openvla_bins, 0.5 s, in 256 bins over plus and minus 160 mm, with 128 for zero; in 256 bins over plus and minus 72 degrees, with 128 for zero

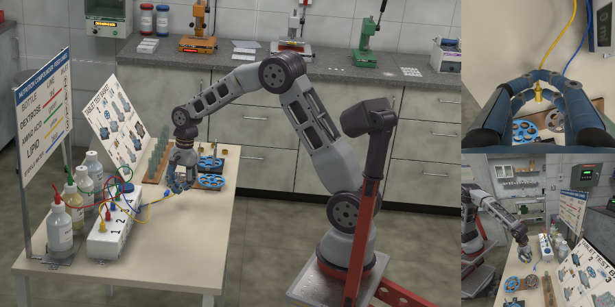R -167 113 2015, -12 92 36, -94 -23 26, 0, tips 18 -3 146, 18 7 147, -18 13 146, -18 -12 145. Base. Camera 1025, 7 -90 -42

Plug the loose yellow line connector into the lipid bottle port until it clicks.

96 76 77 98 130 156 0 128 128 128 128 128 128 128 128 128 128 128 128 128 128 128
